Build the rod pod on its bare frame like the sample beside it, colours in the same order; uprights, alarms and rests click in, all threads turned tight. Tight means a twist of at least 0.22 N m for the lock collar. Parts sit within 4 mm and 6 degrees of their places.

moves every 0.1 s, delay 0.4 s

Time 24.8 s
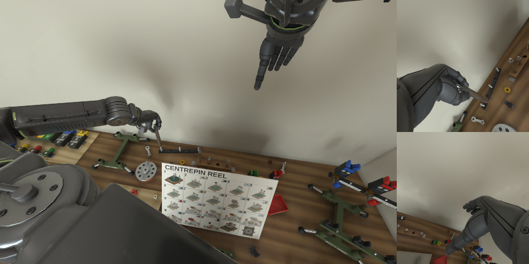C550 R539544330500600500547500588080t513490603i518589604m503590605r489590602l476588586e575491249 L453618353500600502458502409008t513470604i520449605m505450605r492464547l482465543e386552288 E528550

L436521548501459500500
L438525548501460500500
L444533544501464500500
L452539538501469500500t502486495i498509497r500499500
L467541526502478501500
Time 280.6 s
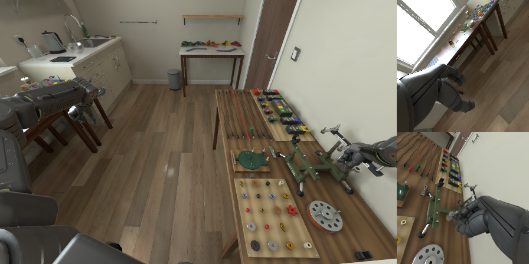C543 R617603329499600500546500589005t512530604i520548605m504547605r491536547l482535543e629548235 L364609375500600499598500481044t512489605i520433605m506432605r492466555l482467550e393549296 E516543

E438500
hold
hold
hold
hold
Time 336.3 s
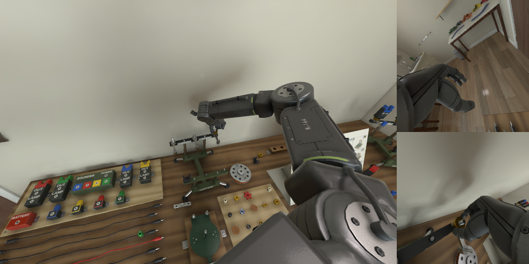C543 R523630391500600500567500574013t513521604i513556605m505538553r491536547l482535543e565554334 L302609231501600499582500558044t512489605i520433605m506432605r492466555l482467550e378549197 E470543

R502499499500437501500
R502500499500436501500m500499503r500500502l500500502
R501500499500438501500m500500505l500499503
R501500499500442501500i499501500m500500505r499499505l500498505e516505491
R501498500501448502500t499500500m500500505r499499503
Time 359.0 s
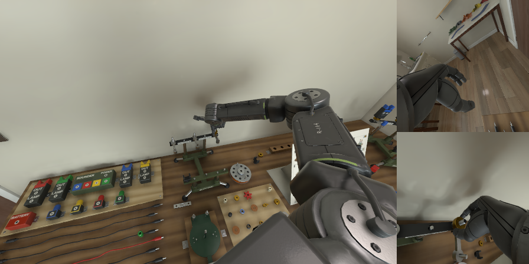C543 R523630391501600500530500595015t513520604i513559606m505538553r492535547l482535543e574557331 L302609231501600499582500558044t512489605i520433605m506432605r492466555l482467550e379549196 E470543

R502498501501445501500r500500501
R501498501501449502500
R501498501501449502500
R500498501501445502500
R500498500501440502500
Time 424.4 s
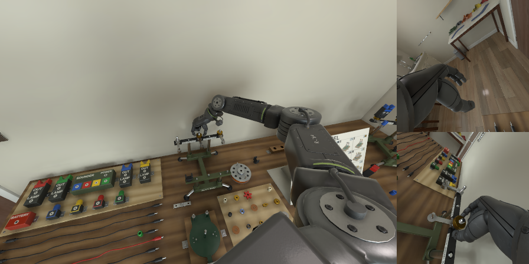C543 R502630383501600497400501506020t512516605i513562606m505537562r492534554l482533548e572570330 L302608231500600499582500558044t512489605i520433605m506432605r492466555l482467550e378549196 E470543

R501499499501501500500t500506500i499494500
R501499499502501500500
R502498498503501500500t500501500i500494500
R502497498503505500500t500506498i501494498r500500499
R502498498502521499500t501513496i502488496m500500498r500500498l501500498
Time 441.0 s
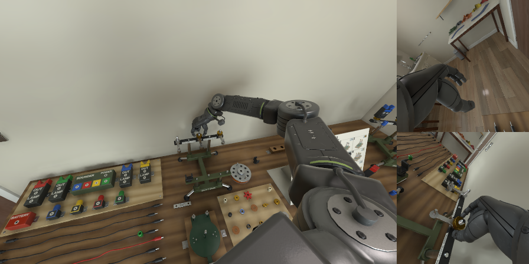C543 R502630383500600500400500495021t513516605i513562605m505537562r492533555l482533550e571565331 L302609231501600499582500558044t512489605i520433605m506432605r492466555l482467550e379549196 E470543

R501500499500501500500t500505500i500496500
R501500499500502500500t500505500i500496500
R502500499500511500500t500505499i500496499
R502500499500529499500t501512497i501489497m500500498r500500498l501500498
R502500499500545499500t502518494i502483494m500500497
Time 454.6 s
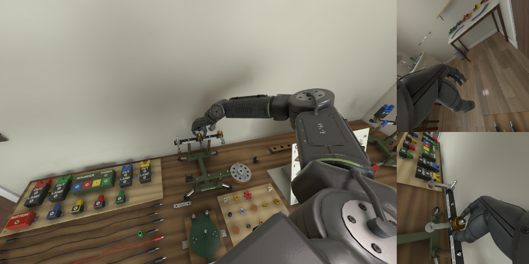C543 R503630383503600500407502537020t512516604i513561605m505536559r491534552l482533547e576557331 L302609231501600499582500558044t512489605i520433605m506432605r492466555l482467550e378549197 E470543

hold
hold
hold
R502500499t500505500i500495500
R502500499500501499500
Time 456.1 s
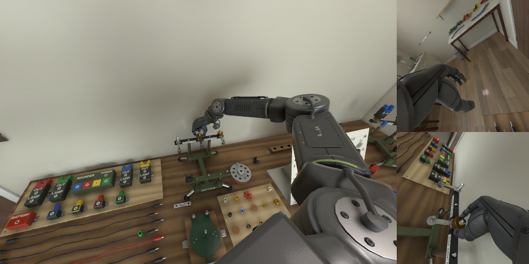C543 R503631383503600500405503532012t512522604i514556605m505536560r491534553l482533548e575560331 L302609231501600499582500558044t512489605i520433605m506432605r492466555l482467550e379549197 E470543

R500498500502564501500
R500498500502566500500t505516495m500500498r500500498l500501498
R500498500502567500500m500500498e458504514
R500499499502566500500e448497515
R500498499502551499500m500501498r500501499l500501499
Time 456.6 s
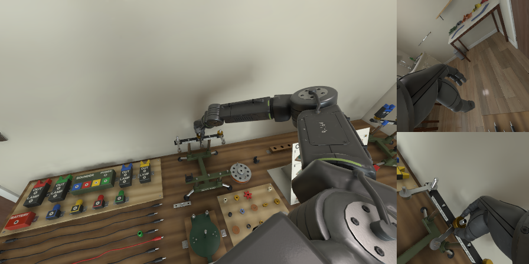C543 R503630382501600498453502588011t511523604i514557605m505537556r492533550l482533545e576555330 L302608231500600499582500558044t512489605i520433605m506432605r492466555l482467550e378548196 E470543

R501498499501530499500
Re484497504
hold
Rt504516495r500501499l500501500
hold
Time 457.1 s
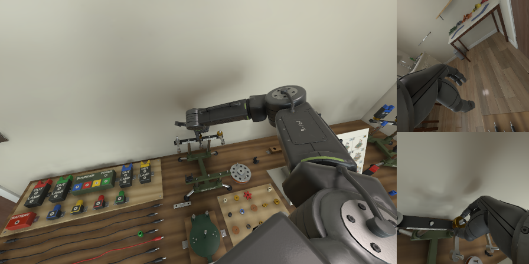C543 R502631383500600500536500593012t512522604i514557605m505537553r492534548l482534543e562557335 L302609231500600499582500558044t512489605i520433605m506432605r492466555l482467550e379549197 E470543

Rt502510498i500489497
Rt500502500i500498500r500499501l500499500e496495501
R501499500500491500500t499499500i500501500
R501499500500472500500t500499500i501502500
R501499499500452500500t500499500i501502500e532493492 Le500500503
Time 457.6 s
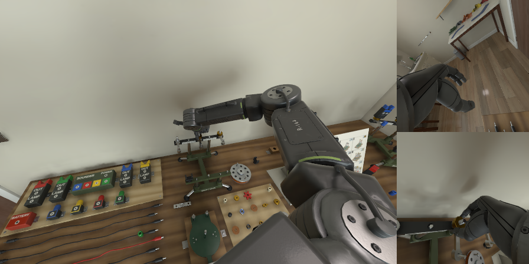C543 R503631383500600500541500591012t513522604i514557605m505538553r492535547l482535543e559557336 L302609231500600499582500558044t512489605i520433605m506432605r492466555l482467550e378549197 E470543

R502500499500439500500t500498500i500502500
R503500498500433500500t500497500i500503500
R503500498499432500500i500502500
R502499499499435500500i500501500m500499504r500500502l500500502
R501498500500441501500i499500500m500500505l501499503e512500495
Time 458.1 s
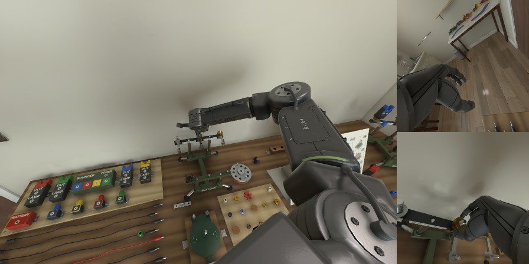C543 R502630383501600500509500600016t513520605i514559606m505538553r492534548l481534543e563554335 L302609231501600499582500558044t512489605i520433605m506432605r492466555l482467550e379548197 E470543

R500498502501447502500m500500505e506511497
R500498502501450502500m500500503r500500502l500500501
R501499501500449502500m500499503r500499502l500500502
R501498500500443502500m500499503r500499502l500500502
R500498498499443502500m500500503r500500502l500500502
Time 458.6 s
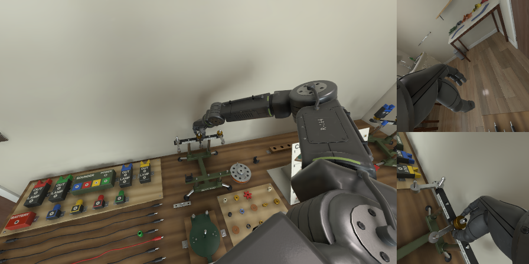C543 R503630382503600499427503569020t513517604i513562606m505537557r492534550l482534545e575552331 L302608231501600499582500558044t512489605i520433605m506432605r492466555l482467550e378548197 E470543

R499498498500458503500r500500502
Rl500500501
Rr500500502l501499502
hold
hold
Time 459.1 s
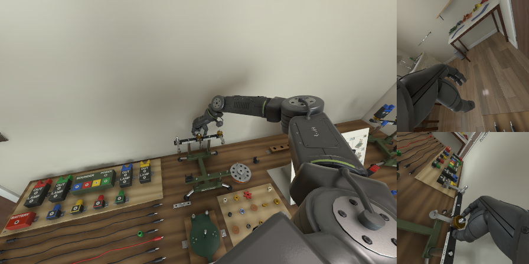C543 R503630383502600500400502501019t513517604i513562606m505536561r492533553l482534548e572562332 L302608231500600499582500558044t512489605i520433605m506432605r492466555l482467550e378548197 E470543

Rt500501500i500498500m500500501
R501500500500501500500t500505500i500494500
hold
R501500499500505500500t500505500i500494500
R502500499500523499500t500501499i500497499
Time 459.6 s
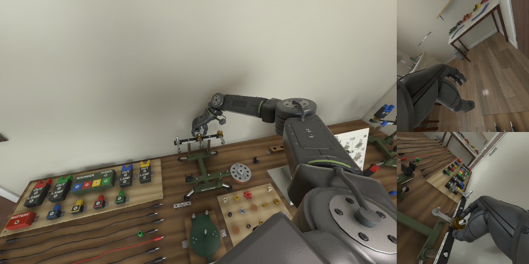C543 R502630383500600500401500489019t513517604i513562606m505537562r492533555l482533550e569564332 L302608231500600499582500558044t512489605i520433605m506432605r492466555l482467550e378548197 E470543

R502500499500542499500t501508498i501491497m500500499r500501499l500500499
R502499499500553500500t502515496i502485495m500500497r500500498l500500498e520476495
R501499498500553501500t503518495i503481494r500500497
R501499497500551502500m500500497l501500498e507478499
R500499497501549501500m500500497r500500498l501500498
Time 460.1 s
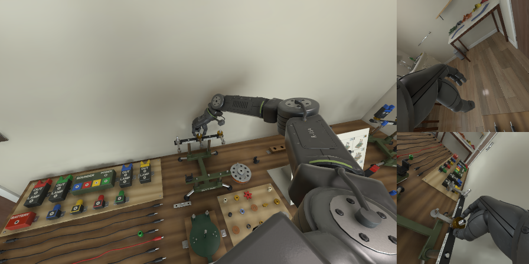C543 R503630383501600500400501502014t512520604i513557606m505537563r492533555l482533550e571564332 L302609231501600499582500558044t512489605i520433605m506432605r492466555l482467550e379548197 E470543

R500499497501553501500t505517495r500500498
R500498498502559501500m500500497r500500498l500500498
R500498499502564501500
R500498499502567500500t506515496m500500497r500500498l500500498
R500498499502567500500e455505515
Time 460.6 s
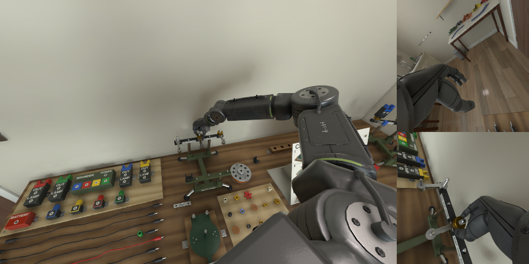C543 R503630383502600499427502568011t510522604i514556605m506537558r492533552l483533547e577554330 L302608231501600499582500558044t512489605i520433605m506432605r492466555l482467550e379548197 E470543

R499499499501566499500e447497515 Le499501503
R499498499501550499500t505516495m500501498r499501499l500501499
R500498499501530499500e470494507
R500498499
hold
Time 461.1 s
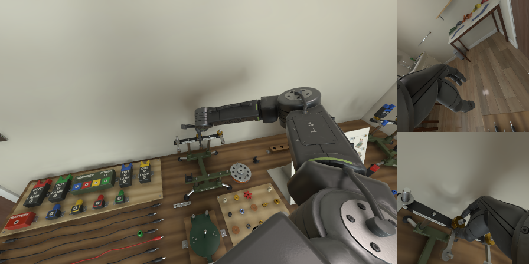C543 R502630383500600499508501600012t512522604i514556605m506537554r492533549l483533544e569557333 L302608231500600499582500558044t512489605i520433605m506432605r492466555l482467550e378548197 E470543

Rt506517495r500501499l500501499
hold
Rt504510498i501489497
Rt500502500i500498500r500499501l500499501
R500498499500491500500t499499500i500501500e502496501
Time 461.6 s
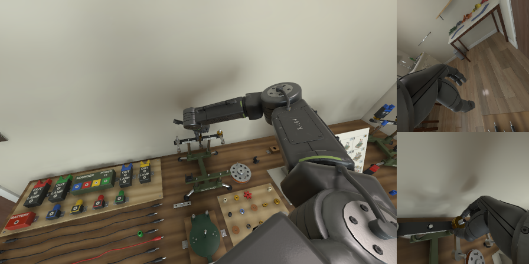C543 R503630383500600500542500591012t512522604i514556605m506538552r491534548l482534544e558555336 L302608231500600499582500558044t512489605i520433605m506432605r492466555l482467550e378549196 E470543

R500499500500471500500t500499500i500501500
R501499500500452500500t500498500i500501500e532492492
R502499499500439500500t501498500i501502500
R503499498500434500500t500497500i500503500
R503500498499432500500t501497500m500499503r500500502l500500501
R503500499499435501500t501498500m500499506r500500503l501499502
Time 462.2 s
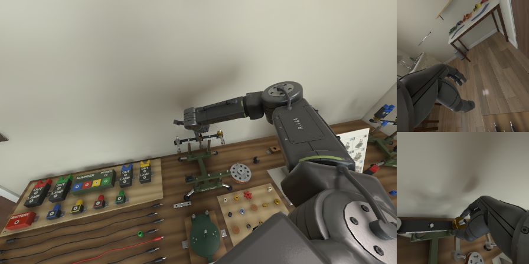C543 R502630383500600500533500594015t511520604i513559606m506538552r492534549l482534544e560554335 L302609231501600499582500558044t512489605i520433605m506432605r492466555l482467550e379549196 E470543

R501499501500441501500m500499506r500499503l501499504e512502495
R501498502501447502500m500500505r500500502e507514496
R501498502501449502500r500500503
R501498501500447502500i499500499m500500502l500500501
R501498500500441502500m500500502l500500501
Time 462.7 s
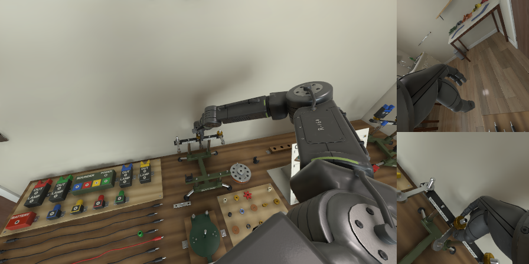C543 R502631382502600498447503584020t512517604i513562606m506537555r492534550l482533545e574552331 L302609231500600499582500558044t512489605i520433605m506432605r492466555l482467550e378549197 E470543

R499498498500444503500r500500501l500500501
R499498498500460503500l500500501
Rr500501501
Rl500500501
hold
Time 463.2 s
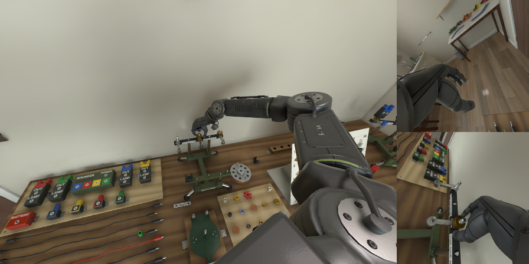C543 R503630383503600499403503524020t512517604i513562605m506536561r492533554l482532548e574560331 L302608231500600499582500558044t512489605i520433605m506432605r492466555l482467550e378549197 E470543

hold
R501500499t500501500
R501501500500501500500t500505500i500494500
R501501499500502500500i500491500
R501501499500505501500t500504500i500496500
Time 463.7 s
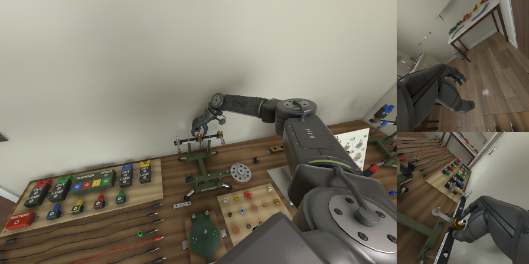C543 R502630383500600500401500490020t512517604i512562605m506536562r492534555l482532550e569564332 L302609231501600499582500558044t512489605i520433605m506432605r492466555l482467550e379549196 E470543

R502500499501521500500t501500500i501500500
R502500499501539500500t501507499i501494499r500500499l500500499e521483494
R502499499501550500500t501514497i502487497m500500497r500500497l501500498
R501499498500552501500t501517495i502483495
R500499498500549502500t502516495l501500498
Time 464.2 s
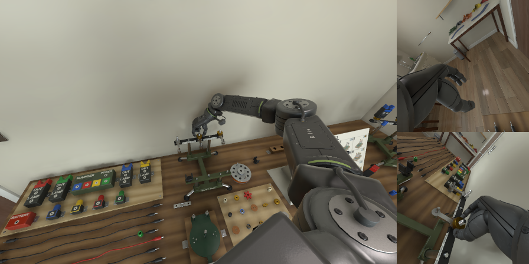C543 R502630383500600500400500492014t512520604i512557605m506536562r492534555l482532550e570564332 L302609231501600499582500558044t512489605i520433605m506432605r492466555l482467550e379549196 E470543

R500499498500548502500t503517495i502482494m500500497r500500498l501500498e501488500 Le500500502
R500499498500551501500t504516495r500500498
R500498499500556501500m500500497r500500498l500500498
R500498500501561501500m500500497r500500498l500500498
R500498500502563500500e474508510
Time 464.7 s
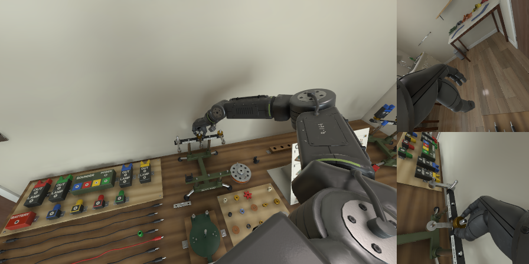C543 R503631383502600500414501551011t511523604i513557605m506537559r492534553l483532548e576556330 L302608231500600499582500558044t512489605i520433605m506432605r492466555l482467550e378549197 E470543

R501498500502564500500m500500498r500500498l500501498e460504514
R500498499501563499500e454499514
R501498499501549499500
Rm500501499r499501499l500501499
hold
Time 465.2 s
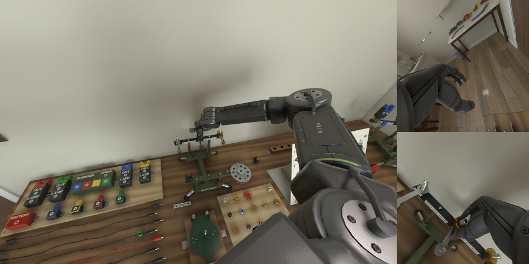C543 R502631382500600499474501596011t511523604i512557605m506537555r492534550l483533545e573557331 L302608231500600499582500558044t512489605i520433605m506432605r492466555l482467550e378549196 E470543

hold
hold
R501498499500501500500r500501499l500501500
hold
hold
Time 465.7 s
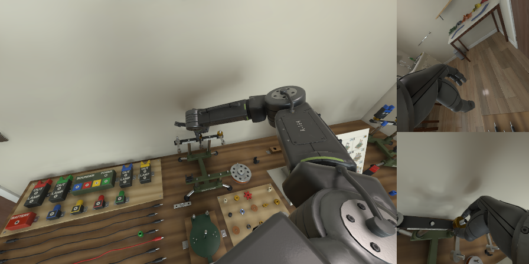C543 R503631382500600500533500595012t512523604i512557605m506537553r491535548l482534543e562557335 L302609231501600499582500558044t512489605i520433605m506432605r492466555l482467550e379549196 E470543

R501499499t503513497i503485496
R501499499500496500500t501505499i501494499
R501499499500479500500t500499500i500501500e514494497
R501499499500459500500t500499500i499501500
R502499499500444500500t500498500i500502500
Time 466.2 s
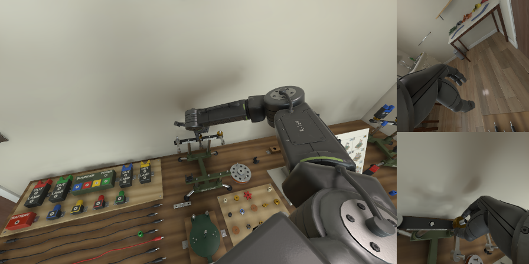C543 R502631382500600500534500594012t512522604i512557605m506538553r491535547l482535543e561557335 L302609231501600499582500558044t512489605i520433605m506432605r492466555l482467550e379549196 E470543

R502499499499438500500t500498500i500502500e536494489
R503499499499436501500t499497500i500503500
R502499499499437501500
R502499500500442501500t500498500
R501498501501448502500e505504497
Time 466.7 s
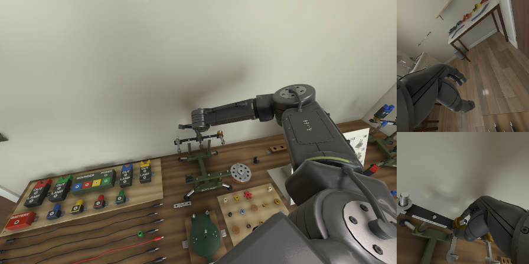C543 R502630383501600500499500600016t512520604i512559606m506538553r491535547l482535543e568555334 L302609231501600499582500558044t512489605i520433605m506432605r492466555l482467550e379549196 E470543

R501498502501451502500i500499500r500500501
R501498501501451502500m500499503r500499503l500499501
R500498500501446502500m500499506l501498503
R500498499500444502500m500499506r500498503l501497504
R499499498500457503500m499500505r500499505l500499504
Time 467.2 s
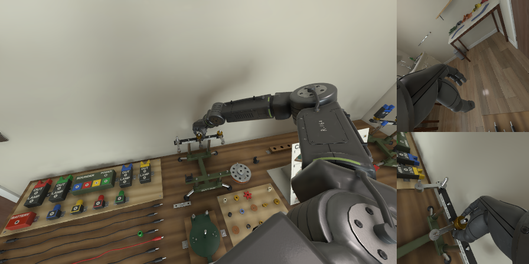C543 R502631382502600499424502565020t512517604i512562606m506538553r491536547l482535543e576553331 L302609231501600499582500558044t512489605i520433605m506432605r492466555l482467550e378549197 E470543

R499499498500475502500m499500504l500500503
Rm500500502l500500502
R501499499500497500500m500500502r500500502
Rl500500501
R501499499
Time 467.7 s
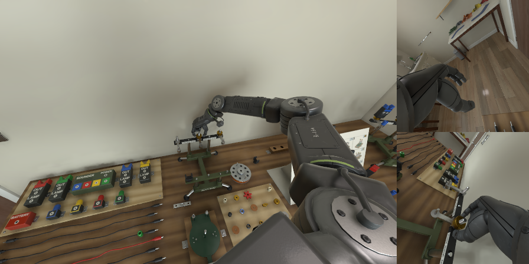C543 R502630383501600500400501499019t512517604i512562606m506536559r492533552l482532547e571563332 L302608231500600499582500558044t512489605i520433605m506432605r492466555l482467550e378549196 E470543

hold
Rt500505500i500494500
R501500499501501500500
Ri500493500
R501499499500502500500t501500500i501497499
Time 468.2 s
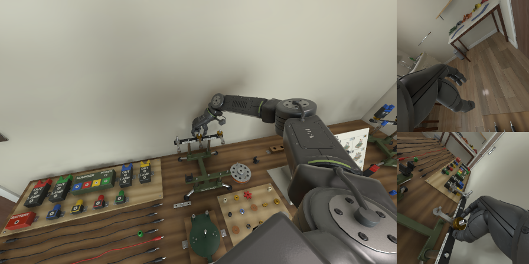C543 R502630383500600500400500490019t512517604i512562606m505536562r492533555l482533549e569564332 L302608231500600499582500558044t512489605i520433605m506432605r492466555l482467550e378549197 E470543

R501499500500513500500t501507499i501491498m500501499r500500499
R501500501500533499500t502514496i503485495m500500497r500500497l501501498e515484496
R502500500500548499500t502519494i503482494
R502499499501552500500t502518495m500500497
R502499498501550502500t502518495m500500497r500500498l500500498
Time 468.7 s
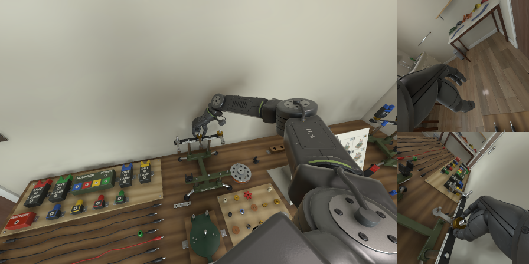C543 R502630383500600500400500491014t512520604i512557606m505536562r492533555l482533549e570564332 L302608231500600499582500558044t512489605i520433605m506432605r492466555l482467550e378549196 E470543

R501499498500548502500t503518495r500500498e503484499 Le500500502
R500499498500548502500m500500497r500500498l500500498
R500499499500554501500
R500499500501560501500t505518495m500500498r500500498l500501498
R501498500502565501500m500500498r500500498e474510510
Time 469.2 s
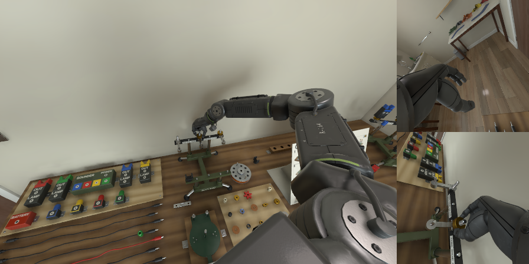C543 R503630383502600500412502547012t511521604i514556605m505536558r492533552l482534547e576555331 L302608231500600499582500558044t512489605i520433605m506432605r492466555l482467550e378549197 E470543

R501499500502567500500e463506513
R500499500501568500500e452501515
R500499499501564499500m500501499r500501499l500501499e447495514
R500498499501545499500
hold
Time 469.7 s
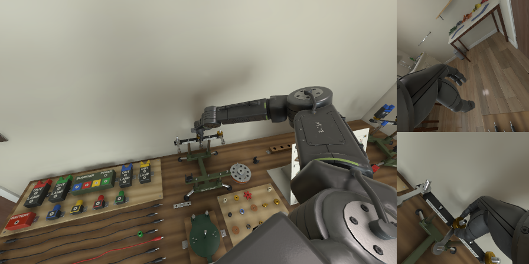C543 R502631383500600499468501595012t511522604i514556605m505536555r492533549l482534544e573556331 L302609231500600499582500558044t512489605i520433605m506432605r492466555l482467550e378549196 E470543

R501499498500509499500
Rt506517495r500501499
hold
R501499499
Rt501508498i500492498
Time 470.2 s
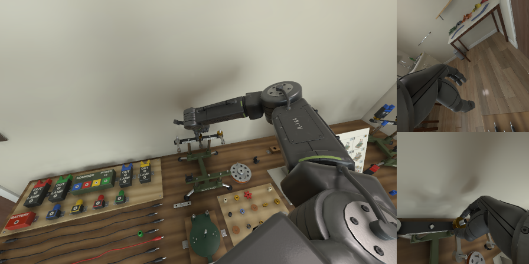C543 R502630383500600501541500591012t511522604i514556605m505537553r492534548l482535543e558555336 L302608231501600499582500558044t512489605i520433605m506432605r492466555l482467550e379549196 E470543

Rt499500500i500501500r500499500
R501499499500486500500t499499500
R501499500500465500500t500498500i501501500e523496495
R502499500500446500500t500498500i501501500
R502499499499436500500t500497500i501503500e541492488
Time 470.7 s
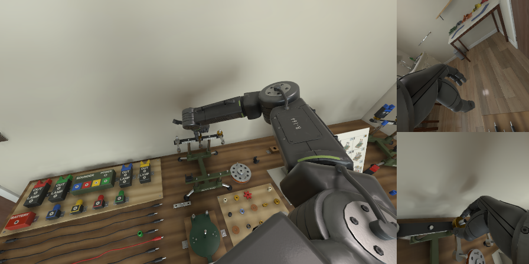C543 R502630383500600500543500590013t514521604i513556605m505537553r492535547l482535543e557555336 L302608231500600499582500558044t512489605i520433605m506432605r492466555l482467550e378549196 E470543

R503500498499433500500i500503500
R502500498499432501500t500498500m500500501r500500501l500500501e531499489
R502499499500436501500i499501500m500499505r500500503l500498502e521502491
R502499501501442502500m500500505r500500506l501497503e514507495
R501498502501448502500m500500505l500499503e506515497
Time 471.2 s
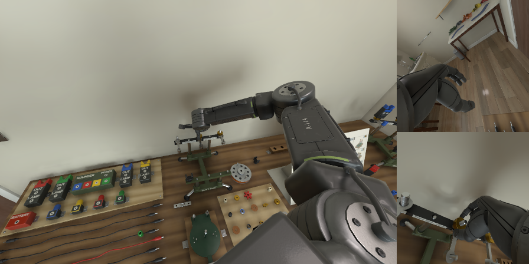C543 R502630383501600500497500600017t513519604i514560606m505537553r492534547l482535543e567553334 L302609231501600499582500558044t512489605i520433605m506432605r492466555l482467550e379549196 E470543

R501498502501450502500i499500500m500500505r500499503l500500503
R501498501500447501500r500500502l500500503
R501499499500441502500r500500502l501499503
R500499498500448503500m500500501
R499499498500466503500
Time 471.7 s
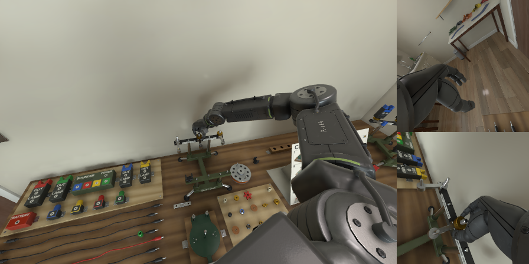C543 R502631383502600499421502561020t513517604i513562606m505537558r492534552l482533546e576555330 L302609231501600499582500558044t512489605i520433605m506432605r492466555l482467550e378549197 E470543

hold
hold
hold
hold
R501499499t500503500i500496500
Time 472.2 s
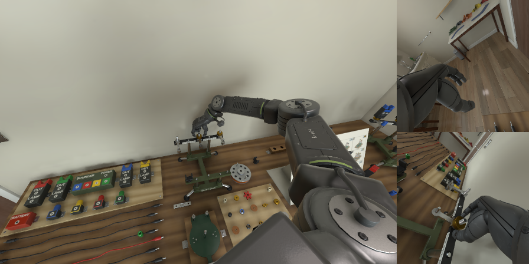C543 R502631383500600500400500496020t513517604i513562606m505537562r492534555l482532550e570565332 L302609231500600499582500558044t512489605i520433605m506432605r492466555l482467550e378549196 E470543

R501499499500501500500t500505500i500494500
Ri500494500
R501499499500505500500t500504500i500494500
R501499499500522500500i500495499
R502500499501540500500t501510498i501489497m500500498r500500499l500501499
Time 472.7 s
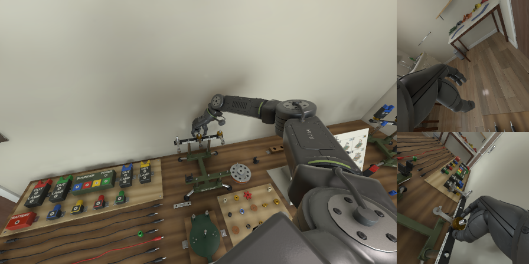C543 R502631383500600500400500492019t513517604i513561606m505537562r492534555l482532550e569565332 L302609231500600499582500558044t512489605i520433605m506432605r492466555l482467550e378549197 E470543

R502500499501551500500t502517495i502483494m500500497r500500497l500500498e521476494
R502499499501552501500t503518495i503482494
R501499498500550502500m500500497l501500498
R500499498500548502500r500500498l501501498
R500499498500552501500m500500497r500500498
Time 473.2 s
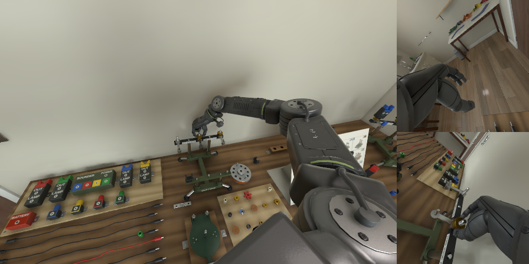C543 R502631383501600500401501511013t512520605i513557606m505537562r492534555l482533550e573563331 L302609231501600499582500558044t512489605i520433605m506432605r492466555l482467550e379549196 E470543

R500499499501556501500r500500498l500500498
R500499500501561501500e478506509
R500498500502564501500m500500498r500500498l500500498
R500498500501565500500
R500499499501563500500e455504513
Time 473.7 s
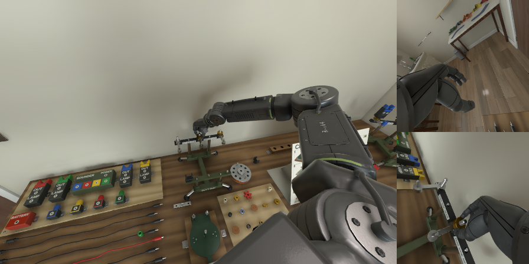C543 R503631382501600499432501574012t511522604i513556606m505537557r492534551l483533546e577554330 L302608231501600499582500558044t512489605i520433605m506432605r492466555l482467550e378549196 E470543

R501499499501546499500t504516495m500501498r499501499l500501499
R501499498501527499500
R501499498500511499500
hold
Rt505516495r500501499l500501499
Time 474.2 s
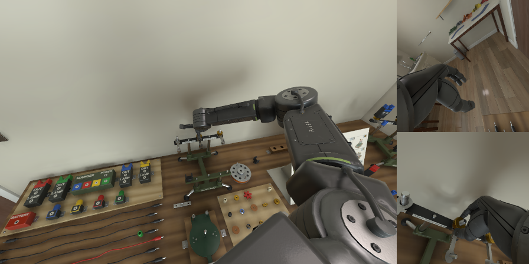C543 R502630383499600500513501599012t511522604i513556606m505537554r492534549l482533544e566557334 L302608231500600499582500558044t512489605i520433605m506432605r492466555l482467550e378549196 E470543

hold
hold
Rt503514496i502485495
R501499499500496500500t501506499i500494499
R501499499500478500500t500499500i500501500
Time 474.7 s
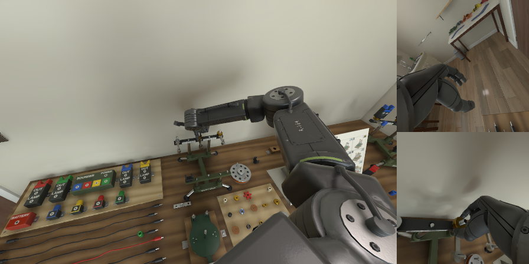C543 R502631383500600500536500593012t512522604i513556606m505538553r491535548l482535543e560557335 L302609231500600499582500558044t512489605i520433605m506432605r492466555l482467550e378549196 E470543

R501499499500459500500e529494493
R502499499500444500500t500498500i501501500
R502499499500438500500t500498500i501502500
R503499499499435500500t500496500i501503500e529492489 Le500499503
R502499499499436501500i500503500
